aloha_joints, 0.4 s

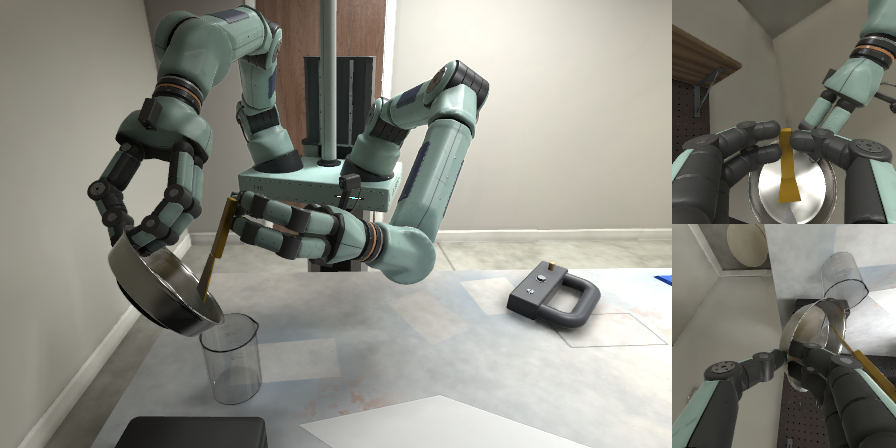R joints -43 67 -48 51 9 40 -99, 899 58 228, 71 9 -70, -18 98 -6, 0, tips 0 -10 175, 15 10 177, -15 13 179. L joints 22 61 14 75 82 87 -98, 860 169 258, 62 -65 44, -69 -72 -10, 9, tips 0 18 158, 15 -13 160, -15 -14 160. Torso joints 535. Camera 1185 387 411, -87 -26 -42, -28 96 0
[0.381, 1.063, 0.247, 1.307, 1.427, 1.514, -1.714, 0.06, 0.000, 0.018, 0.158, 0.015, -0.013, 0.160, -0.015, -0.014, 0.160, -0.749, 1.162, -0.833, 0.890, 0.158, 0.698, -1.726, 0.00, 0.000, -0.010, 0.175, 0.015, 0.010, 0.177, -0.015, 0.013, 0.179, 0.535]

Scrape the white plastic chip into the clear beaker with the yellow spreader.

[0.345, 1.097, 0.210, 1.216, 1.338, 1.488, -1.686, 0.00, 0.000, 0.000, 0.146, 0.015, 0.000, 0.152, -0.015, -0.001, 0.153, -0.721, 1.123, -0.761, 0.957, 0.181, 0.620, -1.802, 0.00, 0.000, 0.013, 0.163, 0.015, -0.013, 0.165, -0.015, -0.016, 0.163, 0.535]
